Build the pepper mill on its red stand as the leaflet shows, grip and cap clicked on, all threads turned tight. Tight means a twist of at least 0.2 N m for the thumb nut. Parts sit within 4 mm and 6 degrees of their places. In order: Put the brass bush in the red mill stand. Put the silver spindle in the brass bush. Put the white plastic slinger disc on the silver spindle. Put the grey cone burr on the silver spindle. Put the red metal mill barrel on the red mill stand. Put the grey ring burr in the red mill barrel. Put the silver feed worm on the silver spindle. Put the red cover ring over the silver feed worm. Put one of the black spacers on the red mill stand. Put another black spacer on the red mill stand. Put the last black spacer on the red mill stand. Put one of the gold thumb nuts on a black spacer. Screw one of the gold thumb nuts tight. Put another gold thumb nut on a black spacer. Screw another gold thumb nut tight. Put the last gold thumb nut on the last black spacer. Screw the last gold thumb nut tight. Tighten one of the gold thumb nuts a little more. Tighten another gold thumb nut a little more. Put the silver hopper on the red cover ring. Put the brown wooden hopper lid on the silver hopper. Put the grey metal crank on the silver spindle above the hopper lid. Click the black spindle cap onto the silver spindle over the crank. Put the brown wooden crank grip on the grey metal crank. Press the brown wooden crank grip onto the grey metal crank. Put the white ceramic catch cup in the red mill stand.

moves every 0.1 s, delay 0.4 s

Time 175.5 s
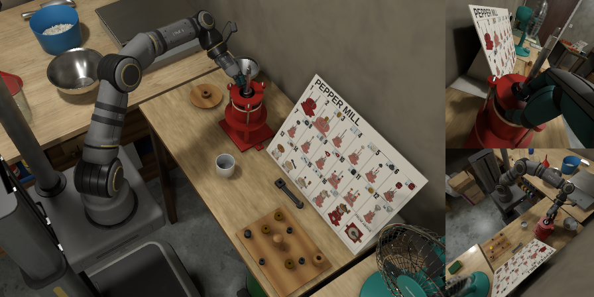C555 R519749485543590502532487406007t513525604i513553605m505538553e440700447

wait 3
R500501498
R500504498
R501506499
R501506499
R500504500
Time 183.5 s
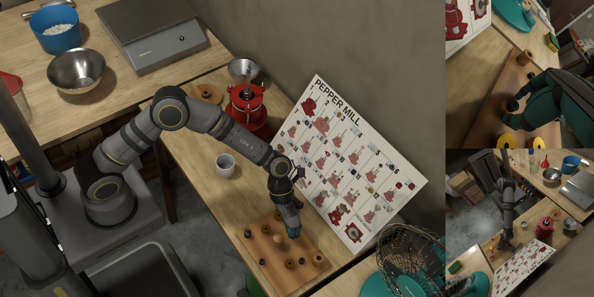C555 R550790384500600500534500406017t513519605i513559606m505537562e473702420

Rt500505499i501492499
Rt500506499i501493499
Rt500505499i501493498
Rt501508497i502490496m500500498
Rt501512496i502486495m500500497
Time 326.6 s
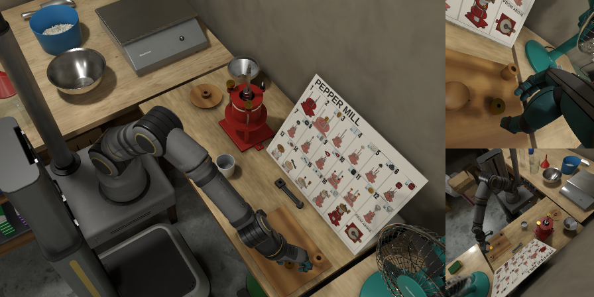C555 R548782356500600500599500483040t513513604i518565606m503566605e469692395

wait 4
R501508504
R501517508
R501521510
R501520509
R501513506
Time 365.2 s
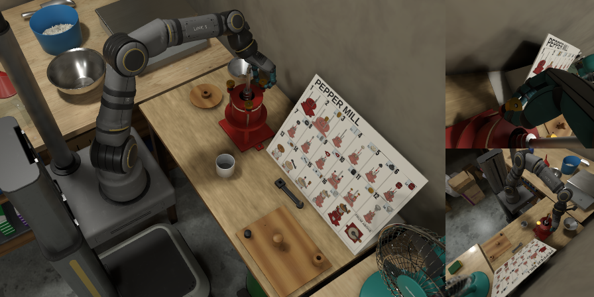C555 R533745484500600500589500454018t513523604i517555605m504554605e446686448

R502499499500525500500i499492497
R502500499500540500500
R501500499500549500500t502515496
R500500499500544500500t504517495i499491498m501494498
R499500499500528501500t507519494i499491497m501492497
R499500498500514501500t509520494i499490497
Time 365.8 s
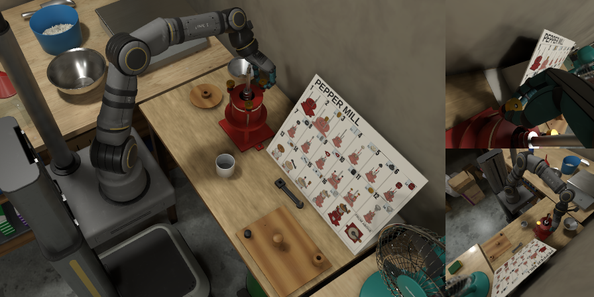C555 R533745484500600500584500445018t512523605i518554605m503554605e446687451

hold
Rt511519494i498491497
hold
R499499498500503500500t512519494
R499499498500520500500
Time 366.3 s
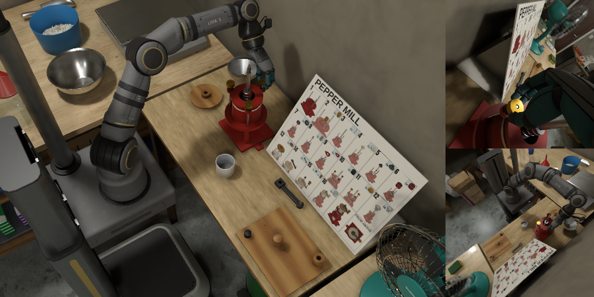C555 R534745484500600500547500412017t507524604i519552605m503555606e455698460

R500499498500535500500
R500500498500533500500t511520493
R499500498500521501500
Rt513520493i498489496
hold
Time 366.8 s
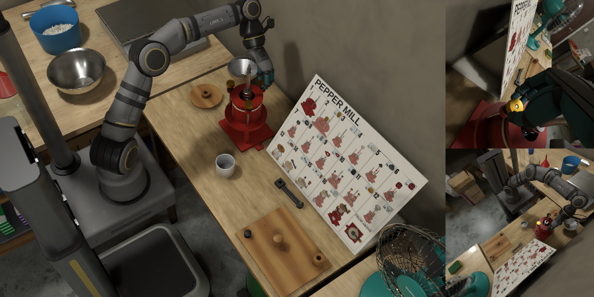C555 R534745484501600500536500407017t509524604i519553605m503555606e456700461

hold
hold
Rt507510497i499494498m500496498
Rt499500500i501500500m500500501
Rt500499500i500501500m500501500
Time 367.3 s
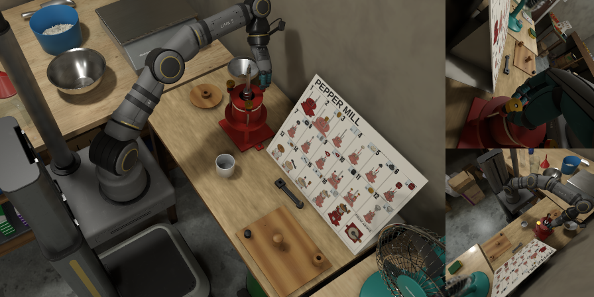C555 R533745484500600500513500401017t509524604i518554605m504554605e465709463

Rt501499500i500502500m500502500
Rt502499500i500502500m500503500
Rt501498500i500503500m500503500
Rt503494500i500506500m500505500
Rt504495500i499504500
Rt504497500
Rt502500500
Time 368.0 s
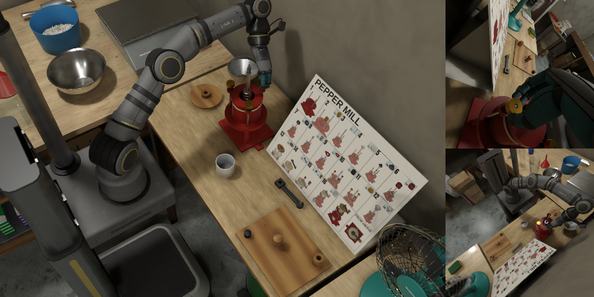C555 R533745484500600500513500401022t508522604i518556605m504556606e465709463

R500499500500490500500
R500499500500473500500
R500499499500458499500
R499499499500449499500
R499500499500445500500
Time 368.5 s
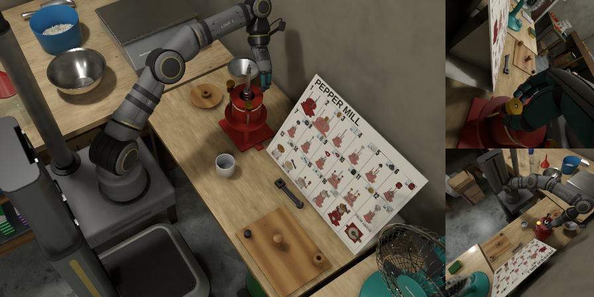C555 R533745484500600500513500401032t512517604i518561605m504561606e465709463

R499501500500443500500
R499501500500452500500
R499500500500469499500
hold
R501500501500495500500
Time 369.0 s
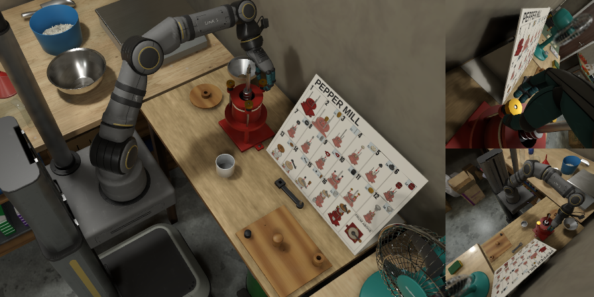C555 R534745484500600500555500416031t512517604i517561605m504561606e451694458

R501500500
hold
hold
Rt501503500i500497500m500497500
Rt501505500i500495500m500494500
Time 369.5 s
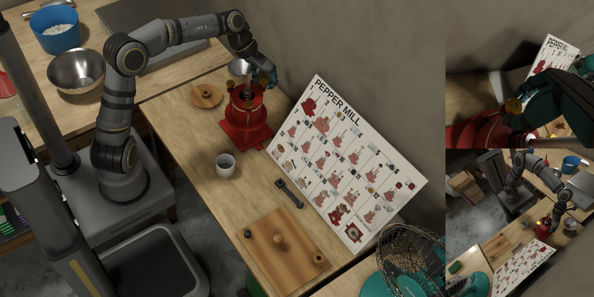C555 R533745484500600500589500453031t512517604i517561605m504561606e446686449

R500500499
Rt500504500i500495500m500494500
Rt500499500i500495500m500494500
Ri501500500m500494500
Rt500507499i500496499m500498499
Rt501515496i500492497m500497497
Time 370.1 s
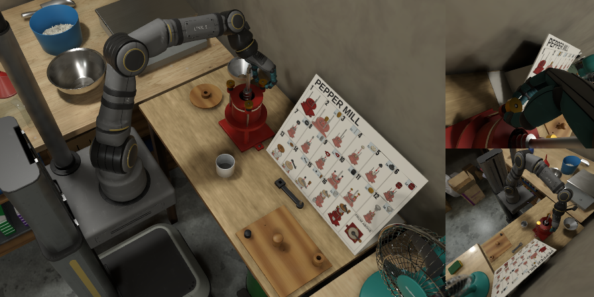C555 R533745484500600500589500454022t513521604i517556605m504556606e446686449

Rt501518495i499490497m500496497
Rt501513497i499492498m500496498
R501499499500503500500t502513497i499491498m500495499
R501499499500517500500
R501499499500533500500i500491497m500495498
R501500499500546500500t503514496i500491497
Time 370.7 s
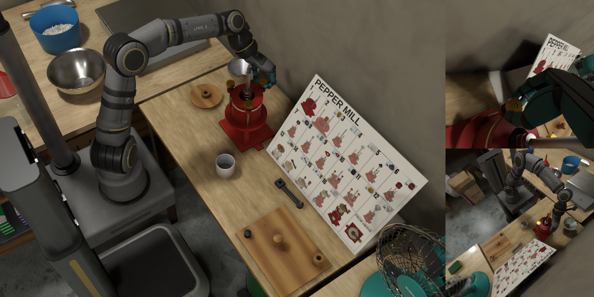C555 R533745484500600500589500454018t512523604i518554605m503554605e446686448

R500500499500549500500t503517495i499490496m501494497
R499500499500537500500t503513496i499493498
Rt505515496i499493498m500492497
Rt507516495i499492498m500491497
Rt508518494i499491497m500490496
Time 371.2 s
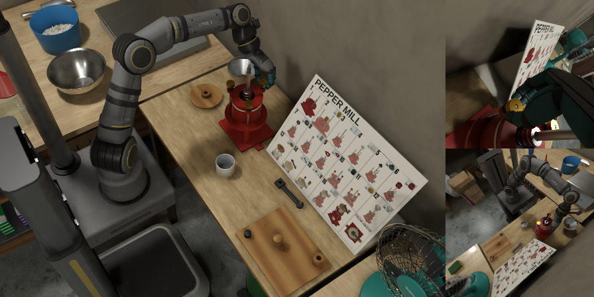C555 R534745484500600500567500425018t511523604i518553605m503554606e449691455

hold
Rt509518494i498490496
R499499498500511500500
R499499498500529500500
R499499498500536501500
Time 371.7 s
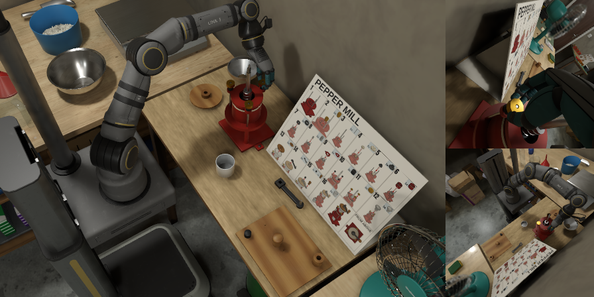C555 R534745484501600500546500411017t509524604i519552605m503555606e455698461

R499500498500527501500
R498499498500514501500t510518494
hold
hold
Rt512518494
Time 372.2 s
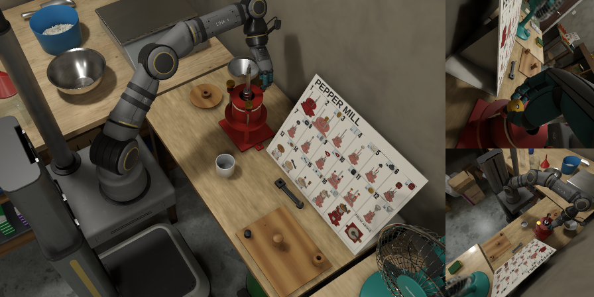C555 R534745484501600500525500403017t509524604i519552605m503556606e461705463

Rt509514496i498493498m500492497
Rt503505499i499498499m500497499
Rt499500500i500501500m500501500
Rt500499500i500501500m500501500
Rt500498500i500502500m500502500
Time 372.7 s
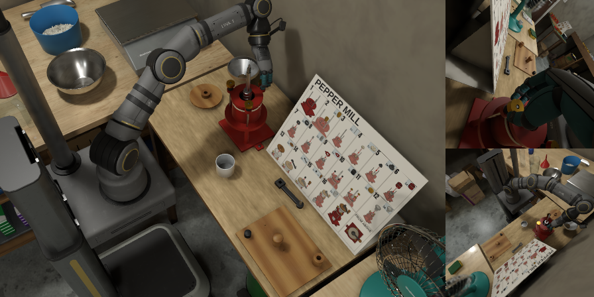C555 R534745484500600500514500401017t510524604i519552605m504556606e465709463

Rt501498500i500501500m500503500
R500500499t501495500i500504500m500505500
Rt502496500i499506500
Rt502497500i498505500
Rt502499500
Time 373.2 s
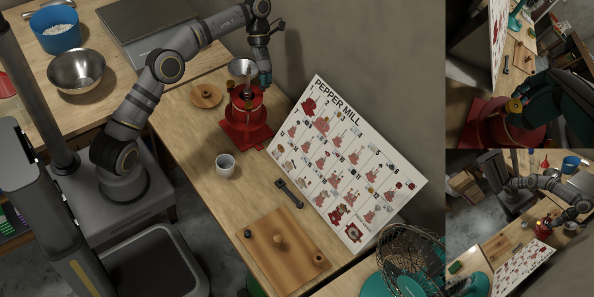C555 R533745484500600500513500401022t509521604i520555605m503557606e465709463

R501499499500497500500
R501499499500483500500t501500500m500499499
R500499500500466500500
R499499500500452500500
R499500499500446500500
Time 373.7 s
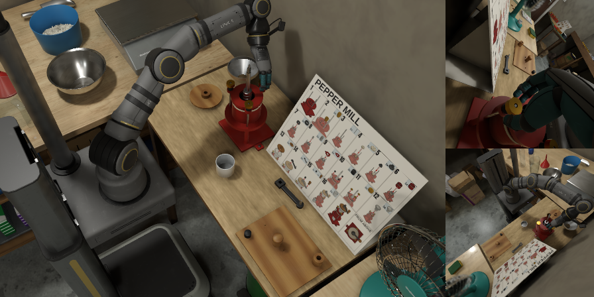C555 R533745484500600500513500401031t511518604i518561605m503562606e465709463

R499500499500443500500e460456468
R499501500500446500500
R499500500500460499500
hold
hold
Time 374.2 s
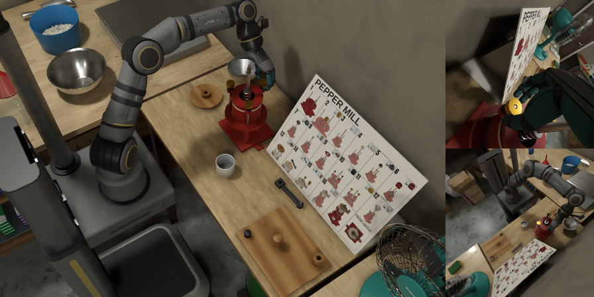C555 R534745484500600500555500416031t512517604i518561605m503561605e453696459

hold
hold
hold
Rt501504500i500496500m500496500
R501500500
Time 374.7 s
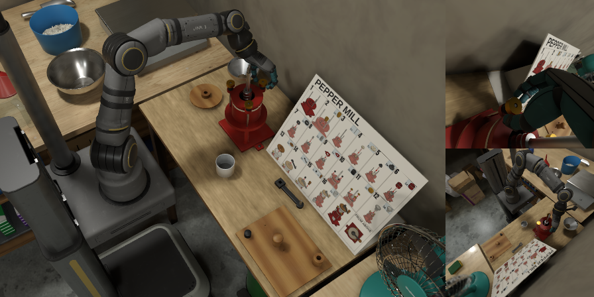C555 R533745484500600500589499454031t512517604i518561605m503561605e445686449

Ri500496500m500496500
Rt500503500i500496500m500496500
R501500499t500503500i500496500m500496500
Rt500503500i500498500m500496500
Rt500502500m501500500
Rt501509498i500494498m500498499
Rt501516495i499490497m500496498
Rt502518494i499489496m500495498
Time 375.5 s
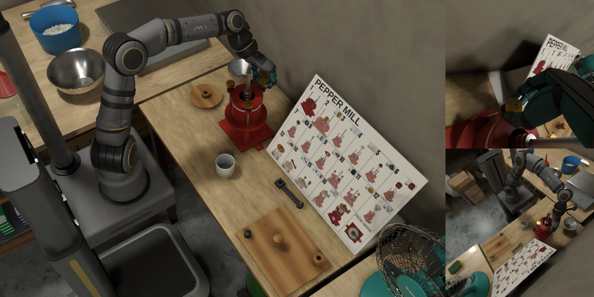C555 R533745484501600500589499454021t513522604i518556605m503554605e445686449

Rt502518494i499488496m500494498
hold
R501500499500509501500
R501500499500525501500
R501500499500540500500
R501500499500549500500
R501500499500544500500
R500500499500528500500
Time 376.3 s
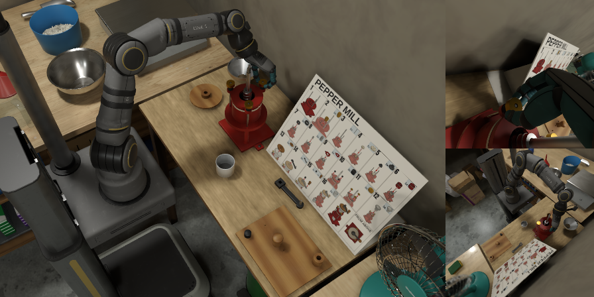C555 R533745484500600500586500449018t512524604i517555605m503553605e445687450

Rt511518495
R499500499500505500500
Rt514518494i499491497m500493497
hold
R498500498500504501500
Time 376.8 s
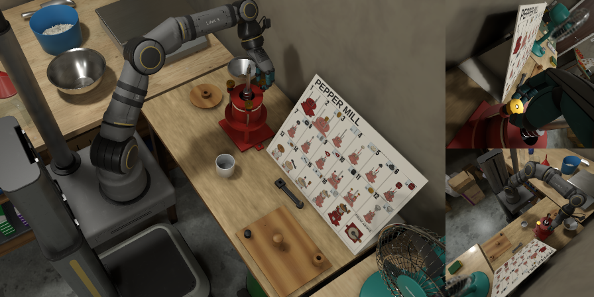C555 R534745484500600500548500413017t505524603i518553604m503555605e453698461

R499499498500520501500t505517494m501492497
R499499498500535500500
R499500498500533500500
hold
hold
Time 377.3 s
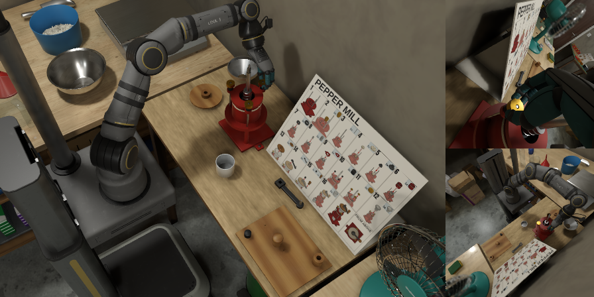C555 R534745484500600500544500410017t513524604i518552604m503555605e455699461

Rt501514496i499495499m499489497
hold
hold
Rt500507498i499498499m501495498
Rt500500499i500500499m501500500
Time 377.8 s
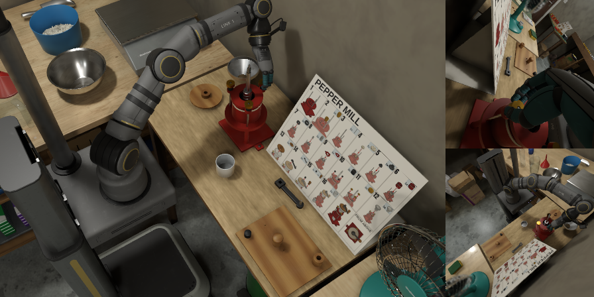C555 R535745484501600500514500401013t517527603i518549604m504556605e465709463

Rt500499500i500501500m501501500
Rt500499500i500502500m500502500
Rt500499500i500502500m500502500
R497499500t499498500i499502500m500503500
Rt498493500i499509500m500505499
Rt496491500i499510500
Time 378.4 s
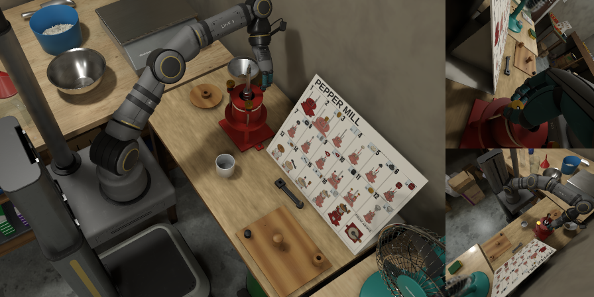C555 R534745484501600500513500401016t517525604i519550604m503556606e465709463

Rt496493501i499509501m500503500
Rt497497501i500504501
Ri500500501
hold
Ri500499500
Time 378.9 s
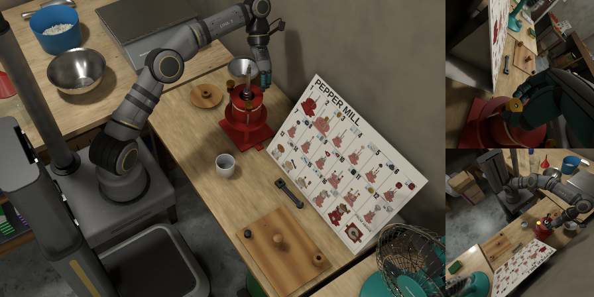C555 R533745484500600500513500401029t516519604i518560604m503561605e465709463

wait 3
R500494499
R500485499
R501480499500498500500
R501481499500493500500
R501485499500487501500
R502489499500481500500
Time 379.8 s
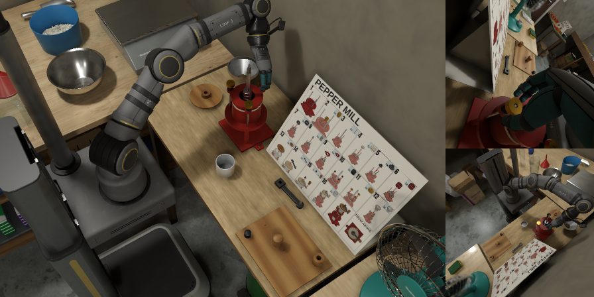C555 R533745484500600500513500401035t513516605i518563606m503563605e465709463

R503491498500477500500
R505493499500475500500
R506494499500475500500
R507496499500475500500
R507497499500474500500
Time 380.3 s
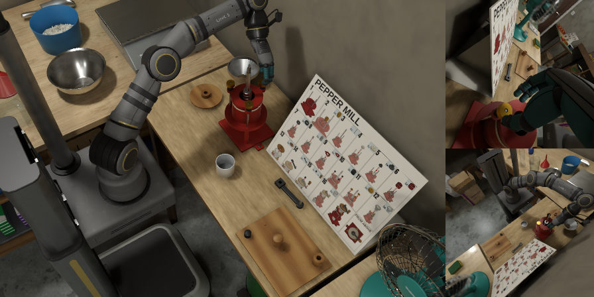C555 R534738484500600500528500404035t513516605i518563606m503563605e463706462

R508498498500474500500
R508498498501474500500
R509499498501475500500
R509500498500475500500
R509500497500475500500
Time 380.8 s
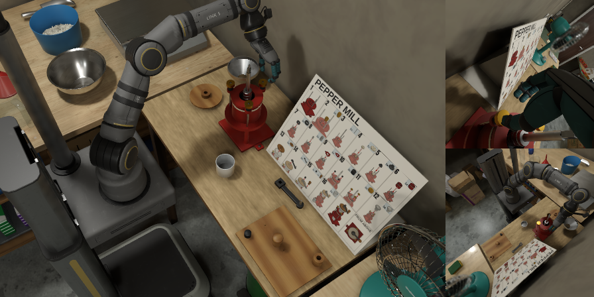C555 R536736484500600500557500418035t513516605i518563606m503563605e455697459

R509501497500475500500
R509501496500475500500
R509502496500475500500
R508502495501474500500
R507503494501474500500
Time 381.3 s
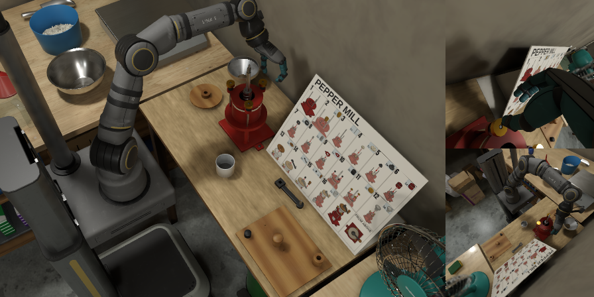C555 R540736483499600500585501447035t513516605i518563606m503563605e451690453

R506502494501475500500
R505503493500475500500
R505503493500475500500
R504503492500475500500
R502503491500475500500
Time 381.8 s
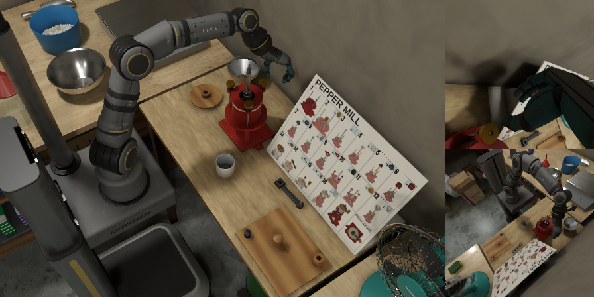C555 R543737481499600500598501480035t513516605i518563606m503563605e450685445

R500502491500474499500
R498502490501474500500
R496502489501474500500
R495501488500475500500
R492501487500475500500
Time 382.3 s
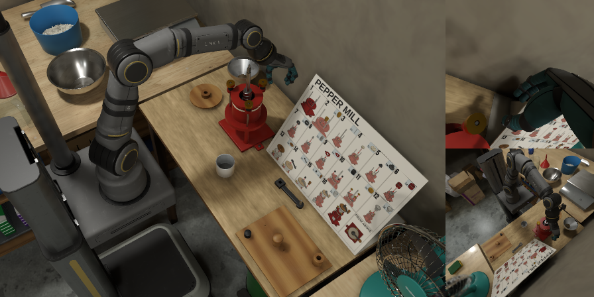C555 R544739479499600499599501516035t513516605i518563606m503563605e450682437

R490501486500475500500
R487500485500474500500
R484499484500474500500
R481498483501474500500
R478498482501474500500
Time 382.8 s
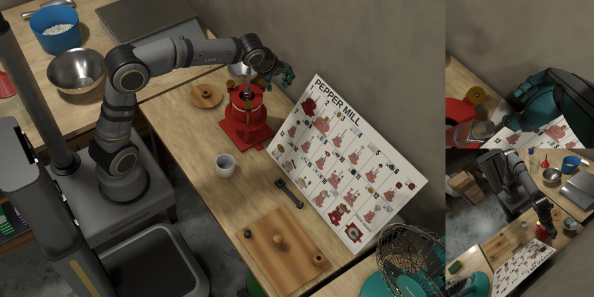C555 R542739474500600499587501550035t513516605i518563606m503563605e450680430

R475497482501475500500
R473497482500476500500
R474497483500478500500
R478497486500481500500
R484499490500486501500
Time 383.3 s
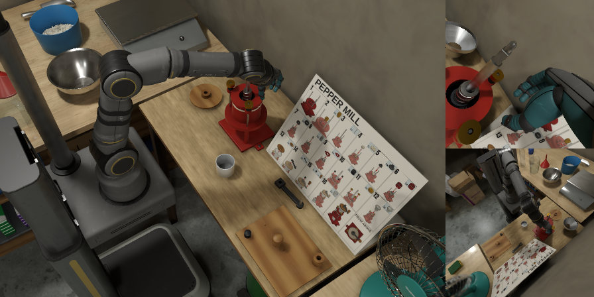C555 R535739467500600500563500577035t513516605i518563606m503563605e447678424

R492499495500491501500
R497500498
hold
R500500500500500500500
hold
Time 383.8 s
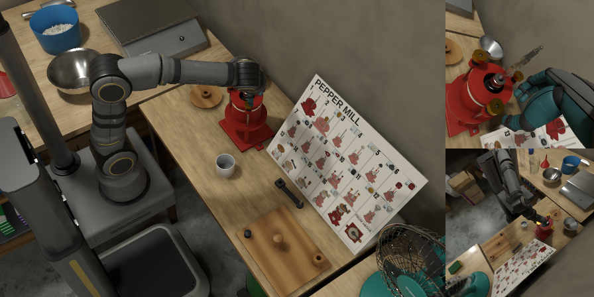C555 R525738461501600500540500591035t513516605i518563606m503563605e442677420

hold
R497508501
R494517502
R492521503
R492519503
R495513502
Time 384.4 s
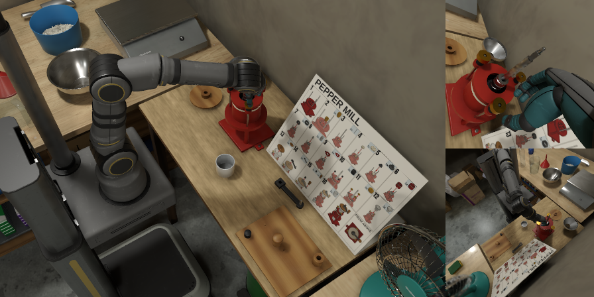C555 R525738461500600500538500592035t513516605i518563606m503563605e442677420

hold
hold
hold
hold
hold
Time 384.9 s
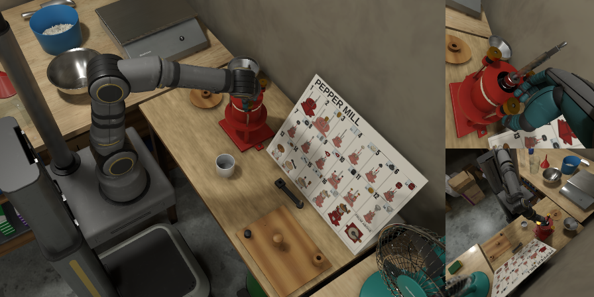C555 R522745462500600500538500592035t513516605i518563606m503563605e441677419

hold
hold
R501500501
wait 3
R500499500t500504500i500497500m500497500
R500499499t500506500i500494500m500495500
Rm500495500
R501499499500503500500t500505500i500494500m500495500
R501500500500520500500t500505500i500494500m500495500
R501500500500540501500t500505500i500494500m500495500
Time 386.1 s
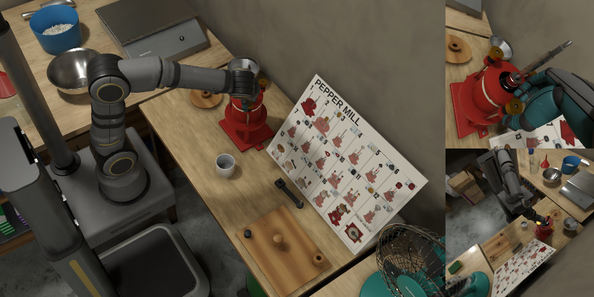C555 R522745463500600500538500592031t513517605i518561606m503561605e441677419

R500500500500552501500t500500499i500499500m500495500
R501499500500555500500t501507498i499494498m500497499
R502499499500547498500t502513496i499489496m500494497
R502498500501531498500t502520494i499484494m500492496e488499504
Rt503517495i499487496m500494497
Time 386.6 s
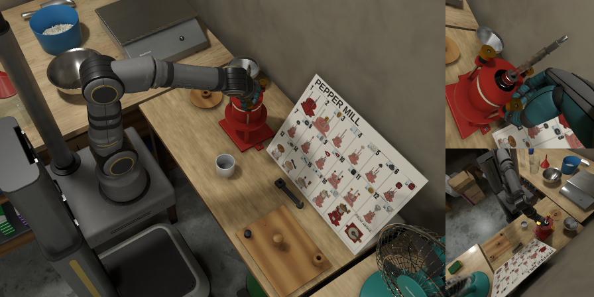C555 R522745463499600499561501579020t512523605i518555606m503556606e438676418

Rt504515496i498489497
Rt505517495
Rt505519494i499488496m501494497
Rm501493497
R501499498500502500500
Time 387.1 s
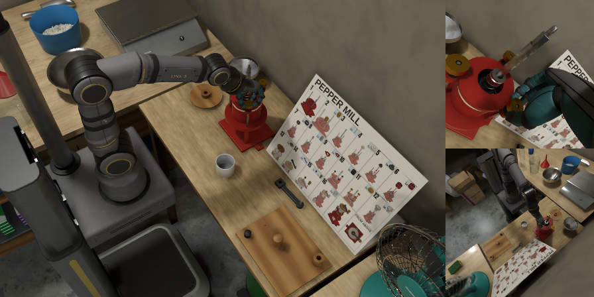C555 R522745463500600500591500541018t511523604i519553605m503555605e431676417

R501499499500515500500
R501499499499530500500
R502499499500537500500
R502498498500529499500
hold
hold
